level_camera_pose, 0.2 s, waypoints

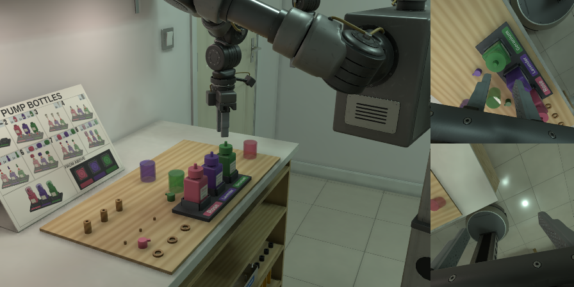R 310 297 1596, 0 100 0, 64 0 77, 110. L 22 415 1189, 0 100 0, 24 0 -97, 36. Base. Camera 595, 0 36 93, 100 0 0
R577574649500600500564500577110 L506604547500600500524500403036 B500500500

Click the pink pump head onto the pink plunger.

L494603529500600500583500445036
